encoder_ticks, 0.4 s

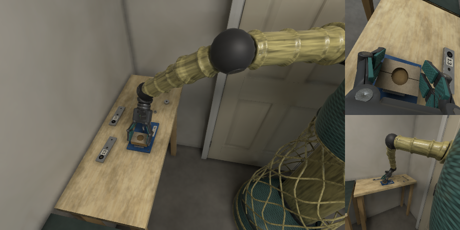R joints 101 -9 -40 82 103 -73 37, 876 -310 58, 31 57 -76, 91 -42 5, 79. Torso joints 833. Base. Camera 849 262 819, -16 -66 -73, -97 24 -1
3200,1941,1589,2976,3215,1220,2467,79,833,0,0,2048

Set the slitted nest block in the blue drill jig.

3190,1952,1592,2963,3221,1199,2471,68,834,0,0,2048
